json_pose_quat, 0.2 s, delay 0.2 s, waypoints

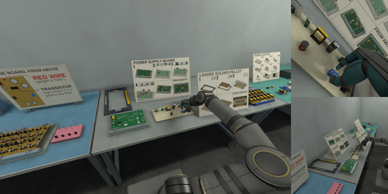R 450 -258 35, 0 0 -100, 100 0 0, 12, tips 13 22 105, 12 57 106, 5 37 62. Base. Camera 23 135 529, 78 -21 -59, -26 -97 0
{"arm": {"position": [0.450, -0.258, 0.035], "rotation": [0.001, 0.707, 0.707, -0.001], "gripper": 0.012, "thumb": [0.013, 0.022, 0.105], "index": [0.012, 0.057, 0.106], "middle": [0.005, 0.037, 0.062]}, "base": [0.000, 0.000, 0.000]}

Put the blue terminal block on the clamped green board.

{"arm": {"position": [0.450, -0.257, 0.028]}}
